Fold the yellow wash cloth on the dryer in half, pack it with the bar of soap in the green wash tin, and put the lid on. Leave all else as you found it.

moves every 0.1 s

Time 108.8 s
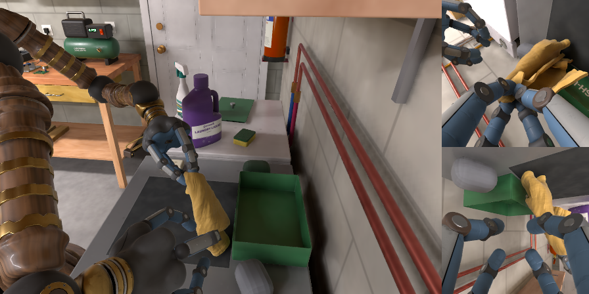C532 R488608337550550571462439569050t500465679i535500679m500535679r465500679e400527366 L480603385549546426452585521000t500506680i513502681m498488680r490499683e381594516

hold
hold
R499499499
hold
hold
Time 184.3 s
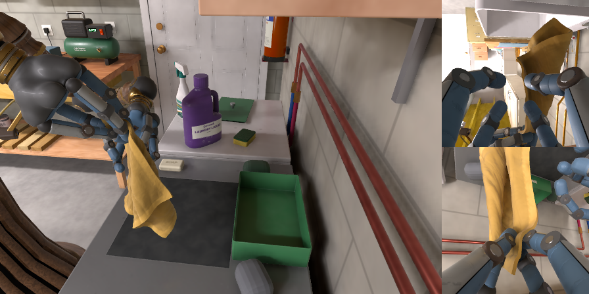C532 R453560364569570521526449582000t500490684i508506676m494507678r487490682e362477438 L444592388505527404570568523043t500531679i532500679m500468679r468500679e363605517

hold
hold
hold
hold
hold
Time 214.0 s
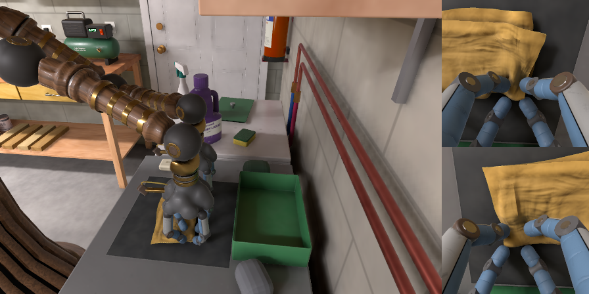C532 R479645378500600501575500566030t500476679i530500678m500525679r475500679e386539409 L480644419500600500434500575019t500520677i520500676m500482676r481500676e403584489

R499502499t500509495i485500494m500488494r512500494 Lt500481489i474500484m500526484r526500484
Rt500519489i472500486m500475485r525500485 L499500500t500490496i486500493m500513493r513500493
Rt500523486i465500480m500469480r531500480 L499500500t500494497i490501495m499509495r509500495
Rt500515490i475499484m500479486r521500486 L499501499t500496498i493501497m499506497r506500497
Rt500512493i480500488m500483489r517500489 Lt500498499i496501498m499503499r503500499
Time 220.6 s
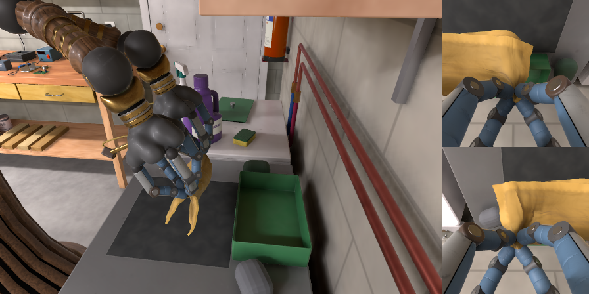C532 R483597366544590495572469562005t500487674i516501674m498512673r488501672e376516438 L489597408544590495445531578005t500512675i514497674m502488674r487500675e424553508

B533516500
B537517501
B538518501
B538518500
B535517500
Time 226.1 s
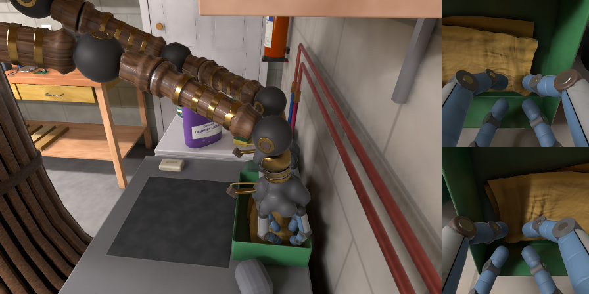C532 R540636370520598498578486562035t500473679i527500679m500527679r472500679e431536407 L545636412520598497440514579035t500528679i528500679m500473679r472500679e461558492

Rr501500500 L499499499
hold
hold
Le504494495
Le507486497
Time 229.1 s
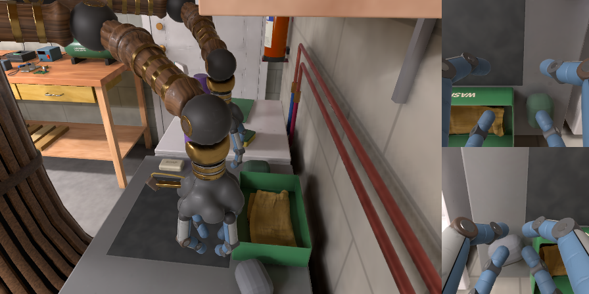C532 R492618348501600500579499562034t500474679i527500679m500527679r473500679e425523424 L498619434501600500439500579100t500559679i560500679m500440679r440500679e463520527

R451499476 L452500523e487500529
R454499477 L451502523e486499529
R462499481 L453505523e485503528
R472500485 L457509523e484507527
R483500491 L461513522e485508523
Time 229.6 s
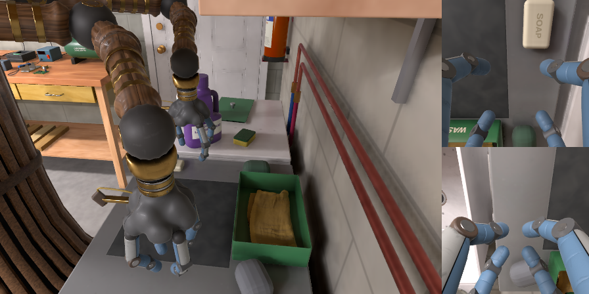C532 R473617338501600500579500562034t500474679i527500679m500527679r473500679e424523427 L473622447501600500439500579100t500559679i560500679m500440679r440500679e454521543

R491500495 L464516521e486508520
R496500497 L465518521e485510520
R498499498 L466518520e485510519
L472515516
L480511512
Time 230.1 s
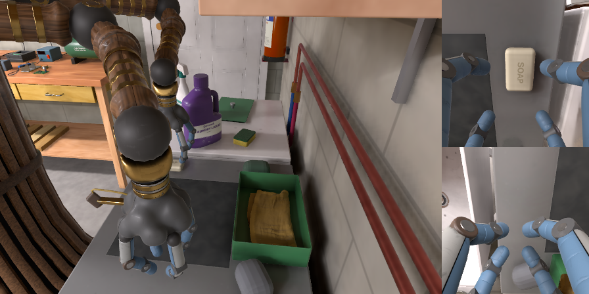C532 R471617337500600500579500562034t500474679i527500679m500527679r473500679e424523427 L457631457500600500439500579100t500559679i560500679m500440679r440500679e446525554

L489505506
L496501501
hold
hold
L498506500500501500500
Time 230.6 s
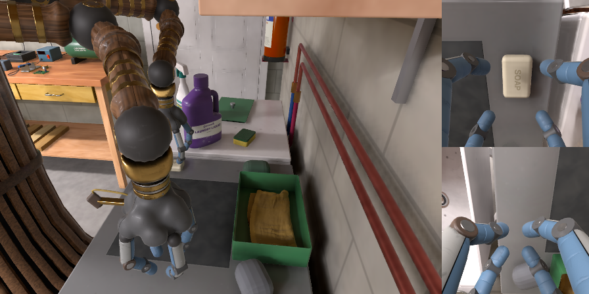C532 R472617337500600500579500562034t500474679i527500679m500527679r473500679e424523427 L455632458500600500439500579100t500559679i560500679m500440679r440500679e444527555

L498514501
L498519501
L498520500
L498519499500501499500
L498516499
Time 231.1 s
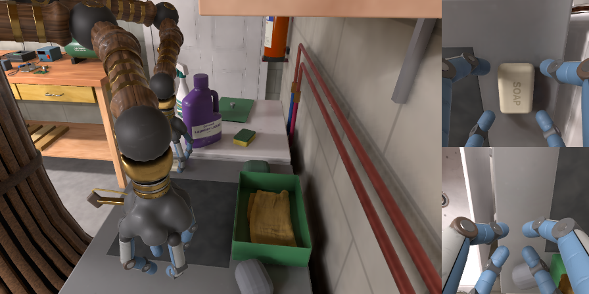C532 R472617337500600500579500562034t500474679i527500679m500527679r473500679e424523427 L455643459500600500440500580100t500559679i560500679m500440679r440500679e443533555

L498509500
L498502500500500500500
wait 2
Lt500496500i497500500m500503500r503500500
Lt500491500i491500500m500509500r509500500
Lt500487500i488500500m500512500r513500500
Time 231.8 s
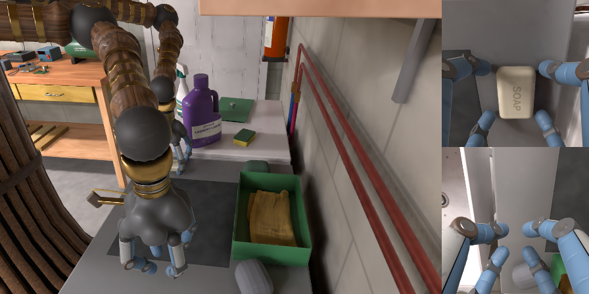C532 R472617337500600500579500562034t500474679i527500679m500527679r473500679e424523427 L454645459500600500440500580093t500555679i557500679m500443679r443500679e443535554

Lt500487500i487500500m500512500r513500500
Lt500487500i487500500m500513500r513500500
Lt500496498i494501498m500505498r505500498
Lt500489495i483502494m499516494r516499494
Lt500482491i472503488m499527488r526498488
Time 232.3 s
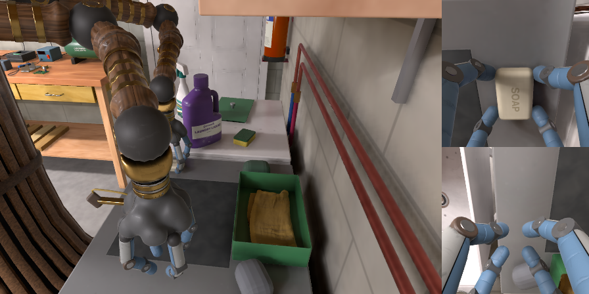C532 R472617337500600500579500562034t500474679i527500679m500527679r473500679e424523427 L454645459500600500440500580074t500546679i549498679m501452679r453501679e443535554

Lt500479491i469503487m499529488r529498488
Lm497527489r527497489
Li471506488r525495490
Lt500482493i471507488r524494490
Lm495526490
L499497499
L501490498i471509488r524493490e504491499
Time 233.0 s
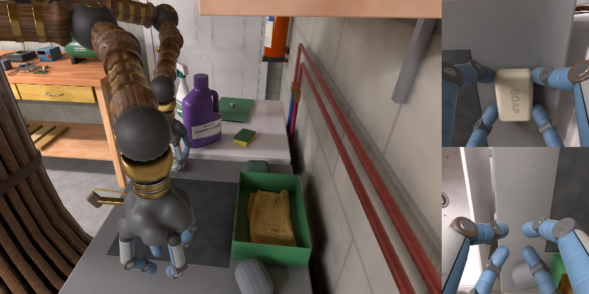C532 R472617337500600500579500562034t500474679i527500679m500527679r473500679e424523427 L454644459500600500440500580069t500544678i547497678m503455678r456503677e443535554

L504481496
L506470493i471510488m494526490r524492490
L509462490
L513460487i471510488r524491490
L517464483e513479488
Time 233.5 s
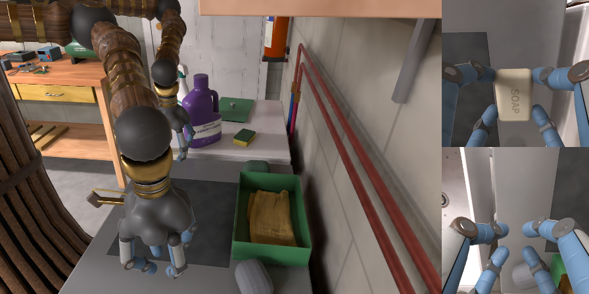C532 R472617337500600500579500562034t500474679i527500679m500527679r473500679e424523427 L459628455500600500440500580069t500544678i547497678m503455678r456503677e447525553

L525473476i471511488m493525490r524490490e517486480
L532481471500499500500e519493474
L537490467i471512488e521499467
L538496465e521501464
L538499465i471513487m492526490r524489490e519505463
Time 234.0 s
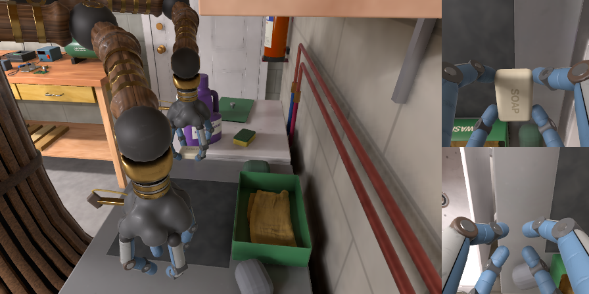C532 R472617337500600500579500562034t500474679i527500679m500527679r473500679e424523427 L478620440499600500440499580069t500544678i547497678m503455678r456502677e458521537

L538498465e517505463
L538498465e516505461
L539498465i471514488m491526490r524488490e514504462
L539498466499499499500e513506459
L539498466e511506459
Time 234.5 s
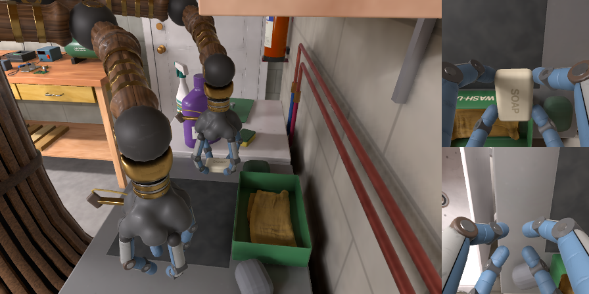C532 R472617337500600500579500562034t500474679i527500679m500527679r473500679e423523427 L500619421499600500439499579069t500544678i547498678m503455678r456502677e467523516

L538499466t501482493i471515487r524487490e510504456
L538498465500500498500
L538498465t501482493i471516487m490526489
L538499466
L536505469500499498500e501508447
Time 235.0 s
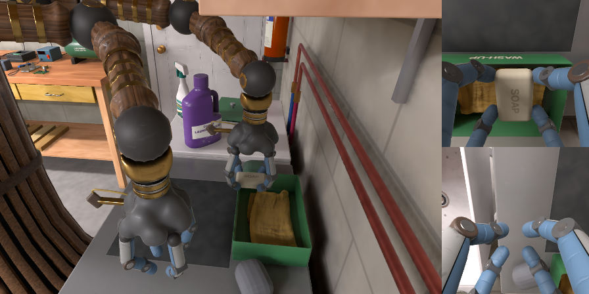C532 R472617337500600500579500562034t500474679i527500679m500527679r473500679e423523427 L522619402499600500439499579069t500544678i547498678m503455678r456502677e471525490

L530513473t501482493i471517487m489526490r524486490e498510449
L521522481e495516459
L513529489e493521470
L508533494t501481493m488526489r524485490e492522475
L505532497e492521478
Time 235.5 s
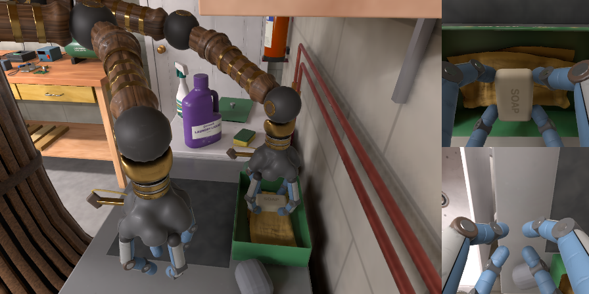C532 R472617337500600500579500562034t500474679i527500679m500527679r473500679e423523427 L534632392499600500438499579070t500544678i547498678m503455678r456502678e469533470

L502525499e493516484
L499517500
L498508500t501481493m487526490r524484490
L498502501t501486495i476508491m495520493r519493493
Lt500495498i492504498m496507498r506496498
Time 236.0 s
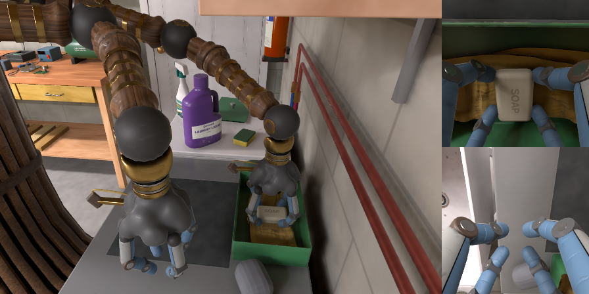C532 R472617337500600500579500562034t500474679i527500679m500527679r473500679e423523427 L535641392500600500438500579070t500544678i547498678m503455678r456502678e468538467

Lt500501500i501500500m500499500r499500500
Lt500501500
Lt500502500i501501500m499498500r498499500
Lt500502500i501502500m499498500r498499500
Lt500506500i505502500m498494500r493498500
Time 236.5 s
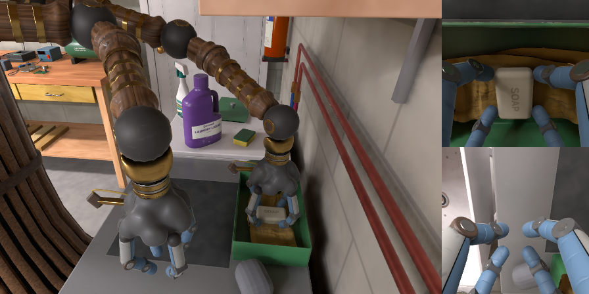C532 R472617337500600500579500562034t500474679i527500679m500527679r473500679e423523427 L535641392500600500438500579077t500548678i551497679m504452678r453503678e468538467

Lt500509500i508503499m497491500r490497500
Lt500508501i507502500m497493501r492498501
Lt500504500i502501500
hold
hold
L499489499
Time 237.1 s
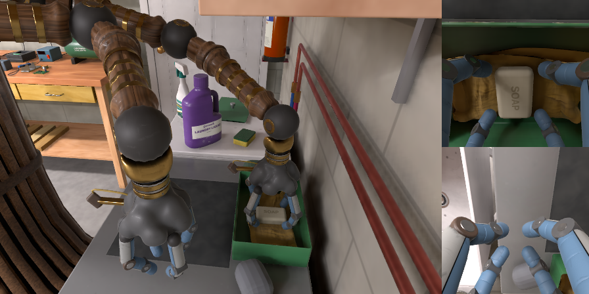C532 R472617337500600500579500562034t500474679i527500679m500527679r473500679e423523427 L535641392500600500438500579093t500556678i556500679m500444679r444500679e468538467

L499478499
L498467500
L498462502t500498500i498500500m500503500r503500500e505481505
L498461509t500493500i492500500m500509500r508500500e505480513
L496466519t500489500i489500500m500512500r512500500e505482523
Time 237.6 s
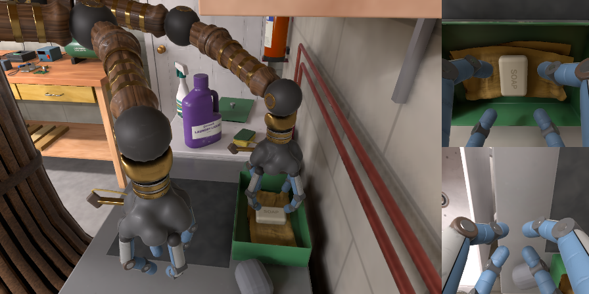C532 R472617337500600500579500562034t500474679i527500679m500527679r473500679e423523427 L534624394501600500438501579087t500554678i554500679m500447679r447500679e471529474

L495478535500501501500t500489500i489500500m500512500r512500500e504489535
L495489547500502501500t500489500i489500500m500513500r512500500e501495544
L495496554500502501500t500489500i489500500m500511500r511500500e498499548
L495498555t500496500i494500500m500506500r505500500e496498547
L496499554500501501500t500496500i495500500m500504500r505500500e494499544
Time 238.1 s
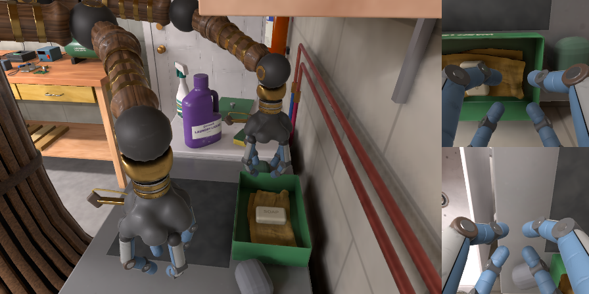C532 R472617337500600500579500562034t500474679i527500679m500527679r473500679e423523427 L532618419501600500440501580053t500537678i538500679m500464679r463500679e470523501

L498498553i497500499m500504499r504500499e492500541
L500498553500501501500t500492497i488500496m500513495r513500495e490500539
L501499553501501501500t500499500i498500500m500503499r502500499e490502534
L503499553501501500500t500494497i491500496m500509496r509500496e490501531
L503499553t500502502i504500503m500494503r494500503e488499532
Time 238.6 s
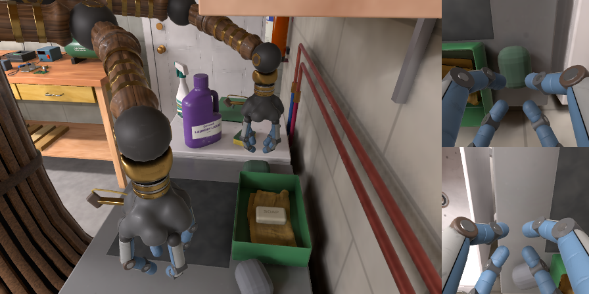C532 R472617337500600500579500562034t500474679i527500679m500527679r473500679e424523427 L532618448500600500442500581041t500532677i531500677m500472677r471500676e464522524

L503499554500501500500i504500502m500494502e488499530
L503499553e487501528
L504498553e487500526
L504498553501501500500e487502523
L504499553e487503521
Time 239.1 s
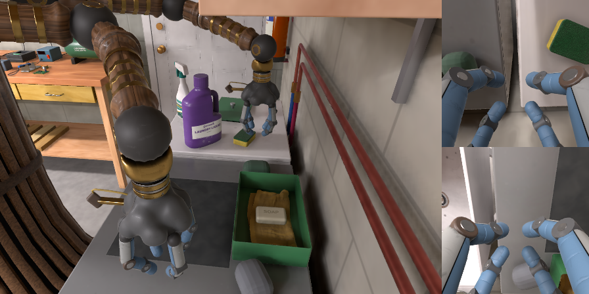C532 R472617337500600500579500562034t500474679i527500679m500527679r473500679e424523427 L534618478500600500443500582048t500534679i534500679m500466679r466500679e455521542

L503499552e486501521
L502500553e488500519
L503499553500501500500e487500518
L502499553
L501500553500501500500
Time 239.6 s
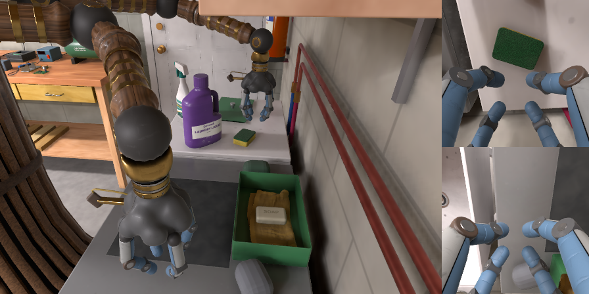C532 R472617337500600500579500562034t500474679i527500679m500527679r473500679e424523427 L536618508500600499445501583049t500534679i534500679m500466679r466500679e446521555

R498500499 L500501553501501500500e488504513
L499501553501501500500e490502511
L499502553e490503510
L498502553501501500500e490505509
L494503552e488506510
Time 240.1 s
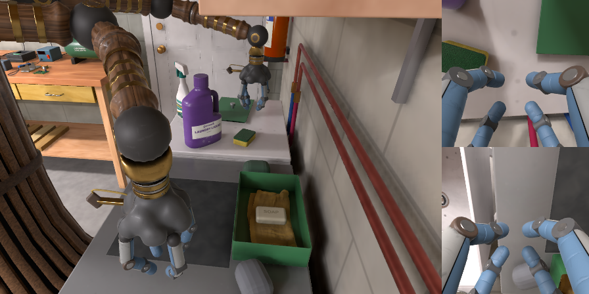C532 R471617337500600500579500562034t500474679i527500679m500527679r473500679e424523427 L536620538499600500446500584049t500534679i534500679m500466679r466500679e438522563

L490505551500501499500e486506512
L486508551e484507513
L481509549501501500500e485508512
L477511546e482509513
L475512545e481509513
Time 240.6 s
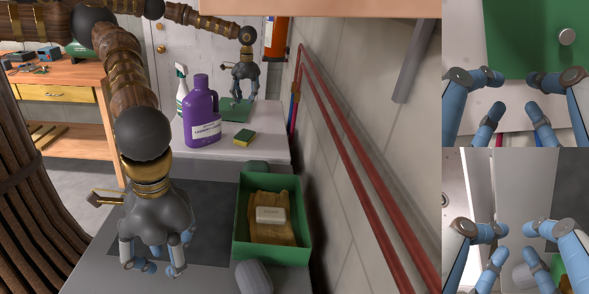C532 R471617337500600500579500562034t500474679i527500679m500527679r473500679e424523427 L528625566500600500448500585049t500534679i534500679m500466679r466500679e427525572

L473513543500501500500e479509513
L474512539e483508510
L479510530
L486505520
L493502509
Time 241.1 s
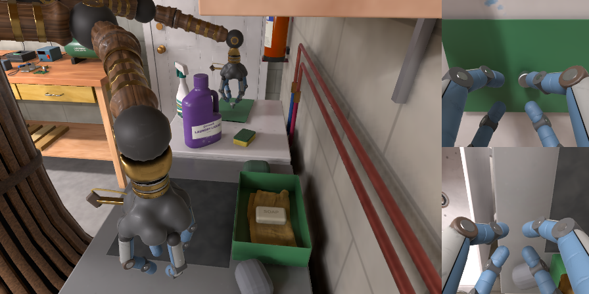C532 R471617337500600500579500562034t500474679i527500679m500527679r473500679e424523426 L516631585500600499449501586049t500534679i534500679m500466679r466500679e416528579

L497499502
hold
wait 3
L499498499
hold
hold
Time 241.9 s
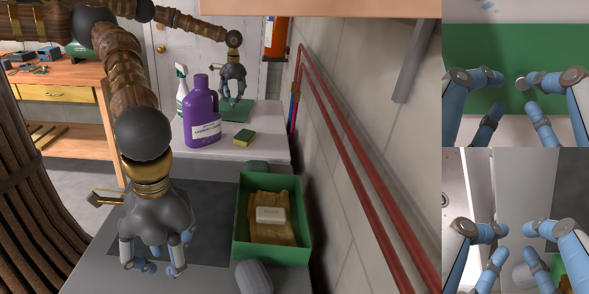C532 R472617337500600500579500562034t500474679i527500679m500527679r473500679e424523426 L515631585500600499449500586049t500534679i534500679m500466679r466500679e416528579

L500501504
L500506508
L500511506
L499515503
L499514501
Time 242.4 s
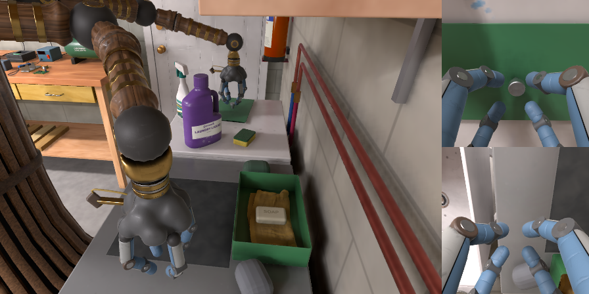C532 R472617337500600500579500562034t500474679i527500679m500527679r473500679e424523426 L516637588499600499449500586049t500534679i534500679m500466679r466500679e417532577

L498511500
L498505499
L498501499
hold
Lt500497500i497500500m500502500r503500500
Lt500495500i495500500m500505500r506500500
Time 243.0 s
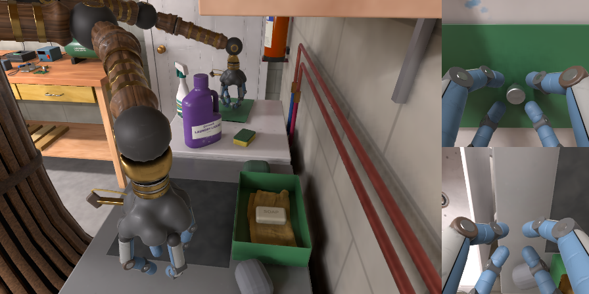C532 R471617337500600500579500562034t500474679i527500679m500527679r473500679e424523426 L516640588500600499449500586048t500533679i534500679m500466679r466500679e418534576

Lt500495500
Lt500495500i495500500m500505500r506500500
Lt500495500i495500500m500505500r506500500
Lt500495500i495500500m500505500r506500500
Lt500495500i495500500m500505500r506500500
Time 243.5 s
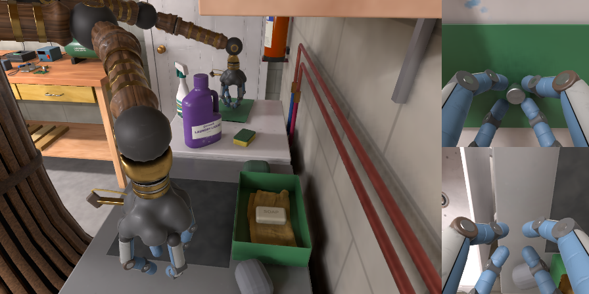C532 R471617337500600500579500562034t500474679i527500679m500527679r473500679e424523426 L516640588500600499449500586032t500525679i526500679m500474679r475500679e418534576

Lt500495500i495500500m500505500r506500500
Lt500495500i495500500m500505500r506500500
Lt500499500i494500500m500505500r501500499
Lt500498499i498500499m500501499r504500498
Lt500489494i485500491m500515492r518500490
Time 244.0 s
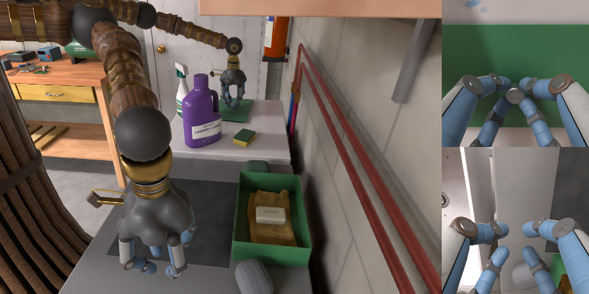C532 R471617337500600500579500562034t500474679i527500679m500527679r473500679e424523426 L516640588500600499449500586024t500521679i522500680m500478679r479500680e418534576

Lt500481489i474500484m500525484r529500483
Lt500480489i473500483m500527484r529500482
Lt500482489
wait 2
L499488499
L500478499e503488501
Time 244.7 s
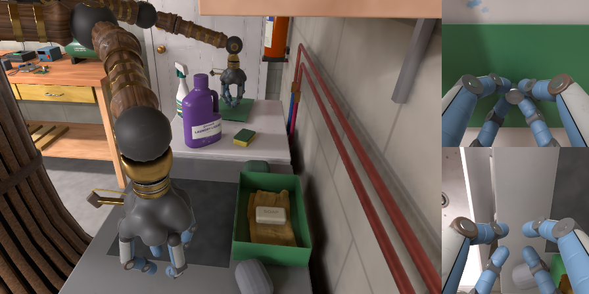C532 R472617337500600500579500562034t500474679i527500679m500527679r473500679e424523426 L516637588500600500449500586020t500519678i521499678m500479678r481500679e417533577

L503471495t500481489i472501482m499528482r530501481e506484500
L507469489500499500500e509486497
L518473478t500479487i469501479m499531479r533501478e521490488
L529480468500498500500t500476485i465501476m500534477r536500475e532495479
L534485461500497500500t500475484i464501475m500535475r538500473e535498474
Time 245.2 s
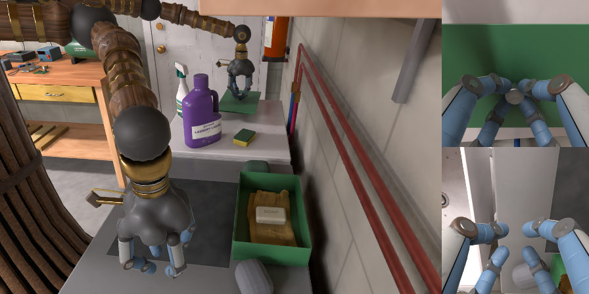C532 R471617337500600500579500562034t500474679i527500679m500527679r473500679e424523426 L526625578500600500446500584020t500519678i520500678m500480678r481500679e424525574

L532486459501497500500e534499473
L528485458501497499500e530497475
L522486455e526497477
L515488452500498499500e521498480
L509491449e519498482
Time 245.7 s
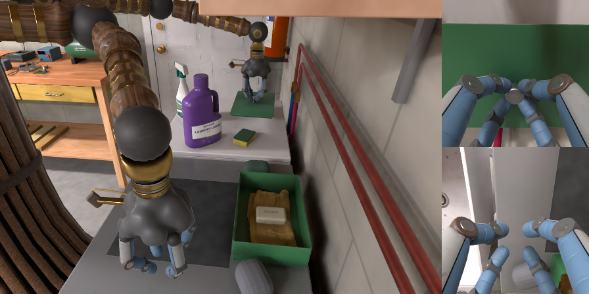C532 R471617337500600500579500562034t500474679i527500679m500527679r473500679e424523427 L540619553500600501442500582020t500519678i520500678m501480678r481500679e437523564

L502494447500498500500e515499485
L497495446e513499487
L494495447e510499489
L493495447499499500500e510500488
L492496447e512502486
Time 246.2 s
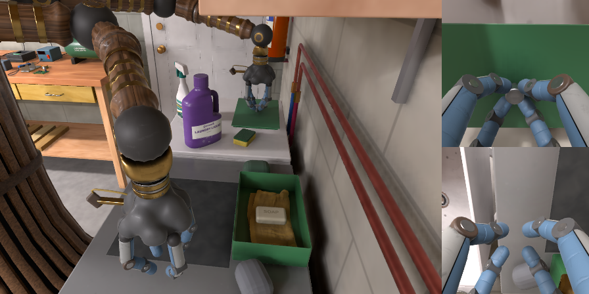C532 R471617337500600500579500562034t500474679i527500679m500527679r473500679e424523427 L539617524500600501440500580019t500519678i520500678m501480678r481500679e442520559

L492496447499499500500e514501484
L493497447500499500500e514501482
L494497447500499500500e516502479
L494497446e518503476
L494497447e518503475
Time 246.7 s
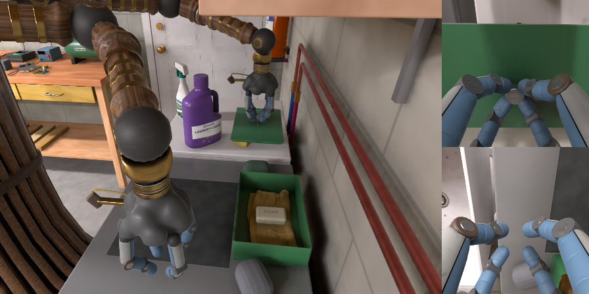C532 R472617337500600500579500562034t500474679i527500679m500527679r473500679e424523427 L537616495500600501439499579019t500519678i520500678m501480678r481500679e450519550

L495497447499499499500e518502474
L495498447i464500474m499535475r537501473e518503472
L496498447500500499500e518504469
L496499446e518506466
L496499446500500499500e517506465
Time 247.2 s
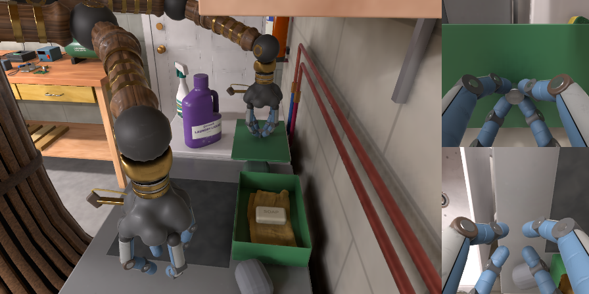C532 R472617337500600500579500562034t500474679i527500679m500527679r473500679e424523427 L536616466502600501438500579019t500519678i520499678m500480678r481500679e459520536

L496499447500500499500e516505464
L496499447e516504461
L496498447500500499500e515505459
L496498447e514504457
L496499447500500498500e512504457
